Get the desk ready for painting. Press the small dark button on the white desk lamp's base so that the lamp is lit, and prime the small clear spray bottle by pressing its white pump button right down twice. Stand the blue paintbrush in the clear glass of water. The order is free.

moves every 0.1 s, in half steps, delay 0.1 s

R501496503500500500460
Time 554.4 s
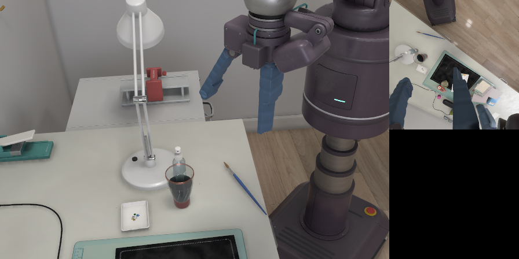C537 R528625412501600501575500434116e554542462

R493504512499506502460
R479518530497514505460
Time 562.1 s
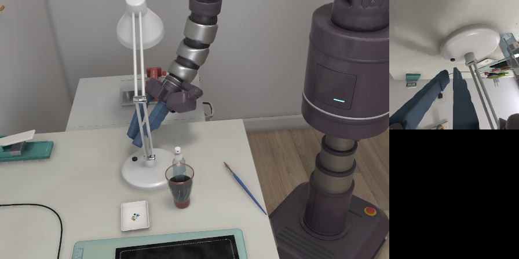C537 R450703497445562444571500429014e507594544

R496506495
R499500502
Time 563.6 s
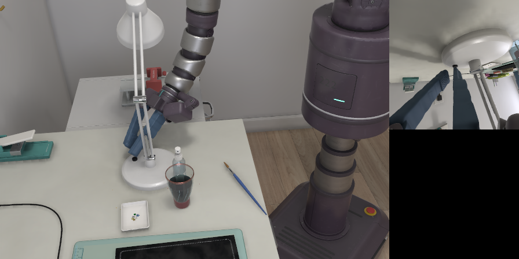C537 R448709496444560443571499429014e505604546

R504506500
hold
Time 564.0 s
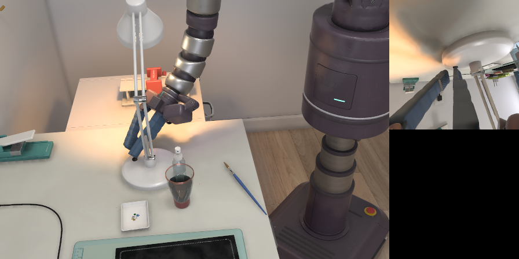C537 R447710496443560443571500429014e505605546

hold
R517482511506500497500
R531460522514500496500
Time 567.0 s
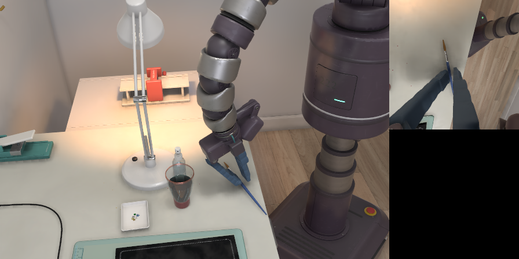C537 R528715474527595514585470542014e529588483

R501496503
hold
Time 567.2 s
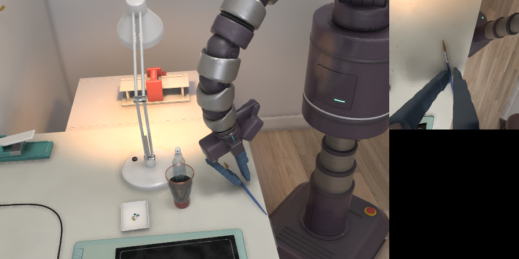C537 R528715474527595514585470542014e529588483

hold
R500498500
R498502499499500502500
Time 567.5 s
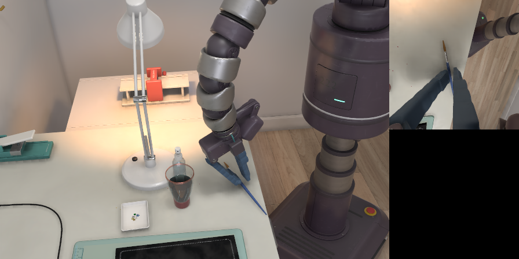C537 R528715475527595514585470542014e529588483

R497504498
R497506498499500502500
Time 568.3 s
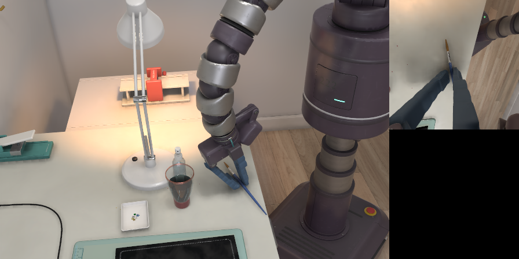C537 R527719474526596513586471542014e529592481

R502496501
hold
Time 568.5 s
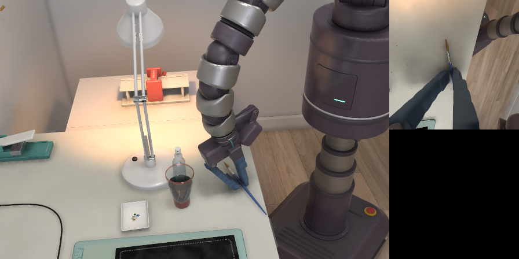C537 R527719474526596513586470542014e529592481

hold
hold
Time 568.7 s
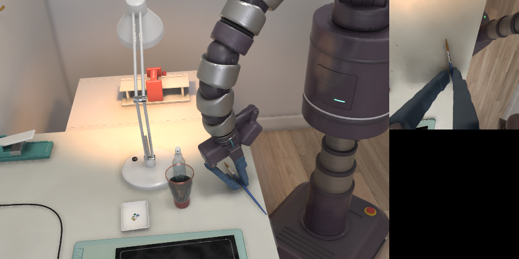C537 R527719474526596513586471542014e529591481

hold
hold
R503496504500494500500
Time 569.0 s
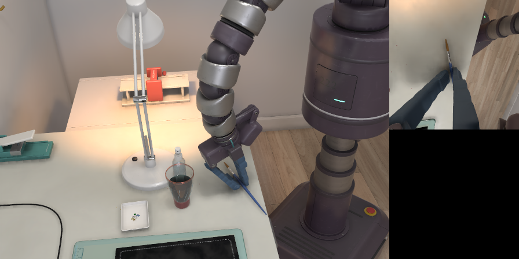C537 R527719474526596513586471542014e529591482

R504494505500486500500
R505494503500482500500
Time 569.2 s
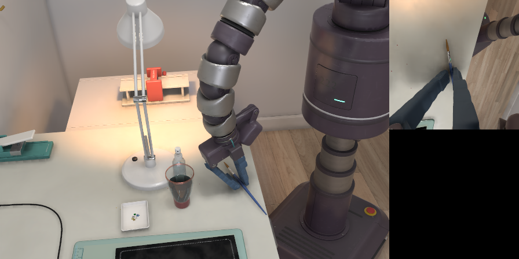C537 R527718474526596514584471547014e529591481

R507496504500478500500
R507498508500468500500
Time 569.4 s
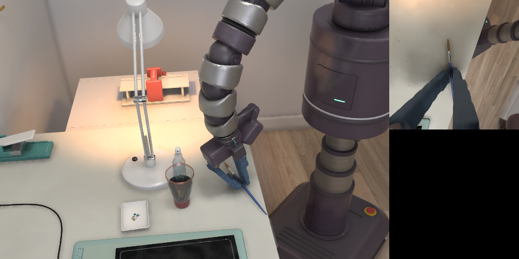C537 R527718474525596516581471551014e529591481

R506496510500458500500
R508496511500450500500
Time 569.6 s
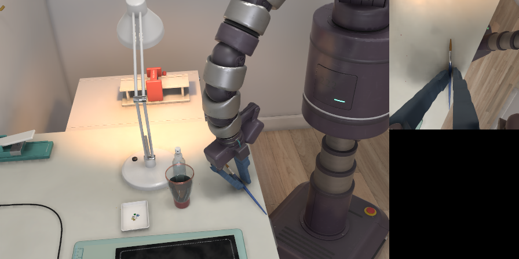C537 R528719475523596519573471562014e530590479

R506496510500446500500
R505496512500446500500
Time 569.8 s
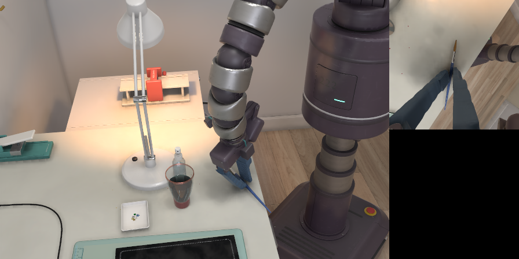C537 R529718476519596523560471575014e532589477

R503496511499450502500
R502496508499462502500
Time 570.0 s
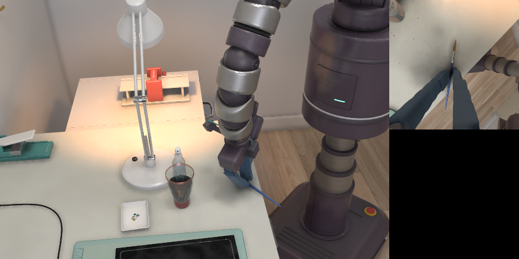C537 R529718478513596526544471585014e534589475

R502496505500474500500
R501498503500488500500
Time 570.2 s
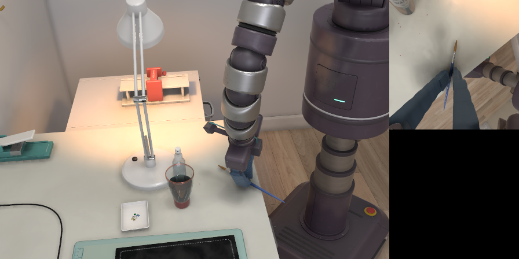C537 R529718478510596527532471590014e536587473

R501498503500496500500
hold
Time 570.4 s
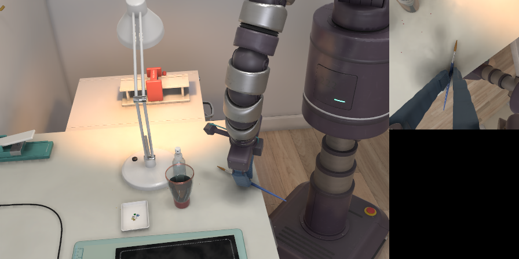C537 R529718479508596528529471591014e536587473

R502498501
hold
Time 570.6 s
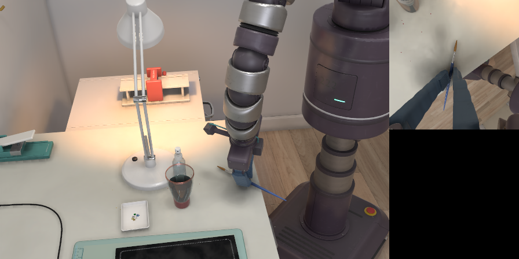C537 R529718479509596528529471591014e536587473

hold
hold
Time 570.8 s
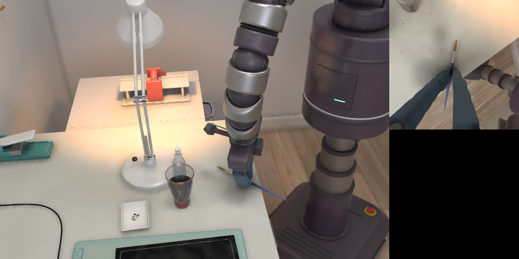C537 R529718479509596528529471591014e536587473

hold
hold
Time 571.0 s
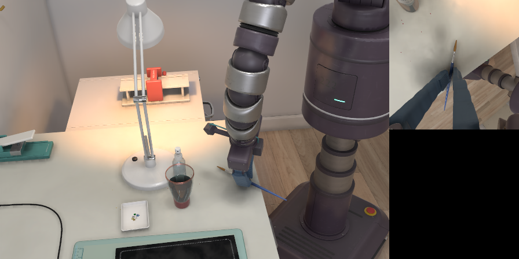C537 R529718479509596528529471591014e536587473

R502484497
R505470491503502504500
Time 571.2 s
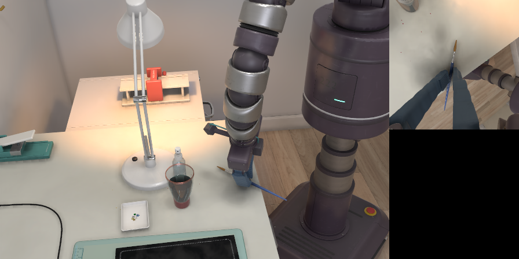C537 R529717478509596528529471591014e536586473

R518458480506506515500
R534454468511510526500
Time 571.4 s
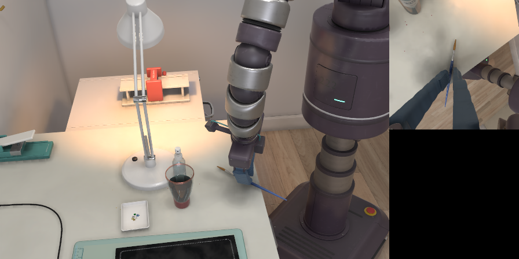C537 R531713476505595529532471590014e540582470

R554460461514514537500
R566476459511520545500
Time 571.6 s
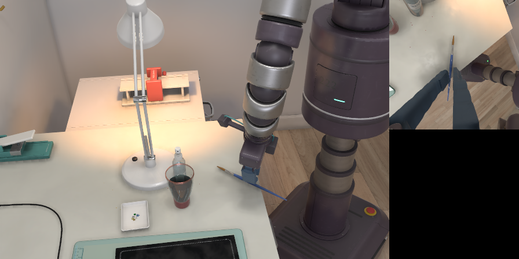C537 R536709472493594534540471587014e553579461

R569500449497524546500
R565522445480522539500
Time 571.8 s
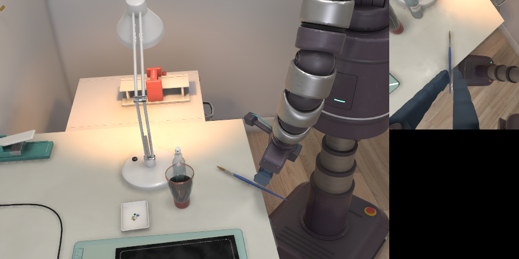C537 R541708468481591536549477584014e563579455

R547544460476518528500
R523556479481512514500
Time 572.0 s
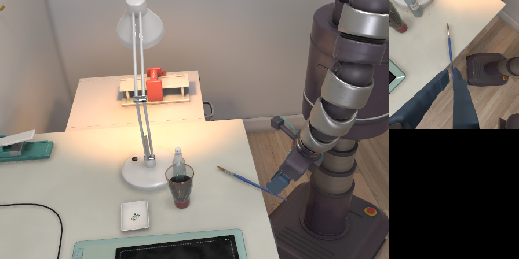C537 R548711462470590531558491581014e580582449

R507554492488506505500
R497540501493504501500
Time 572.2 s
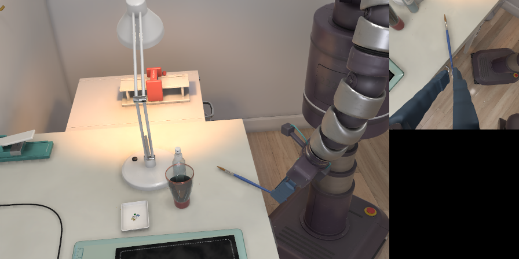C537 R549718460467590527561498579014e588588447

R493528505
R493520508
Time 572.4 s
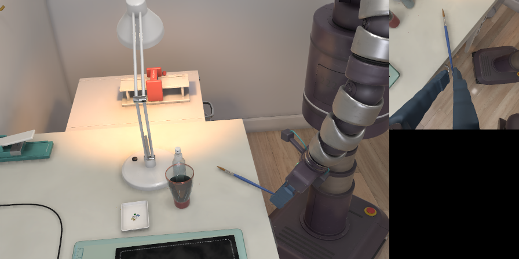C537 R549722461467591526562500579014e588592447

R496510507
R498502503e486500497
